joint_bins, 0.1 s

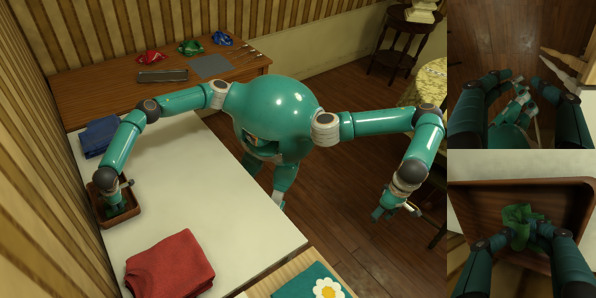R joints 128 56 -107 51 102 -94 -46, 646 -370 39, -16 -31 -94, 41 84 -35, 9, tips 0 -13 145, 12 13 146, -12 13 146. L joints 117 142 -83 125 -71 90 -22, 285 500 102, 0 -1 -100, 85 -52 1, 30, tips 0 24 146, 12 -23 146, -12 -23 147. Torso joints 317. Base. Camera 1003 306 958, -62 -35 -71, -49 87 -1

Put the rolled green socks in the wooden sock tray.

128 133 131 132 130 131 128 0 128 132 126 128 125 127 128 125 127 128 128 128 128 128 128 128 61 128 128 128 128 128 128 128 128 128 128 128 128 128
